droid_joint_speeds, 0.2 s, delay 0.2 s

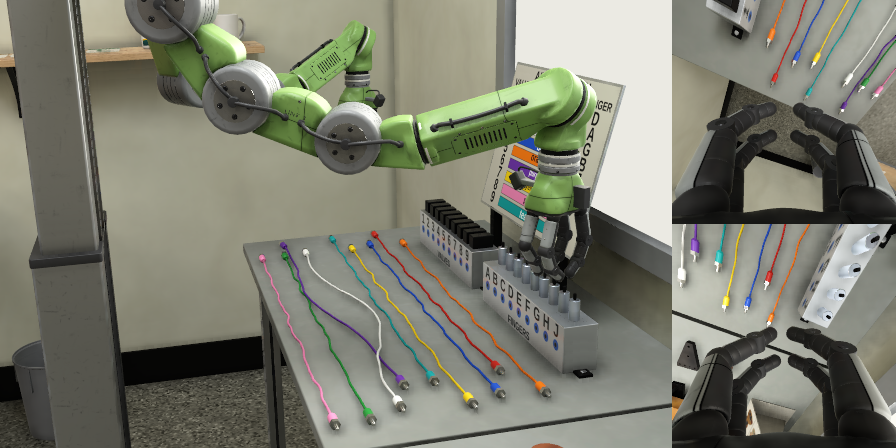R joints 21 35 22 50 130 135 85, 605 -393 988, 0 0 -100, 92 40 0, 9, tips 18 -15 145, 18 11 145, -18 12 145, -18 -12 145. L joints 30 16 44 55 115 154 109, 517 446 1020, -1 0 -100, -92 -39 1, 17, tips 18 17 146, 18 -16 146, -18 -16 146, -18 16 146. Torso joints 807. Base. Camera 26 -1530 1429, 20 94 -28, 97 -22 -4

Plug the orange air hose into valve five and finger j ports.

[0.04, 0.02, -0.35, -0.01, 0.30, -0.50, 0.75, 0.85, 0.000, 0.000, 0.000, 0.000, 0.000, 0.000, 0.000, 0.000, 0.000, 0.000, 0.000, 0.000, -0.35, 0.24, -0.61, 0.04, 0.53, -0.70, 0.40, 0.85, 0.000, 0.000, 0.000, 0.000, 0.000, 0.000, 0.000, 0.000, 0.000, 0.000, 0.000, 0.000, 0.000, 0.000, 0.000, 0.00]
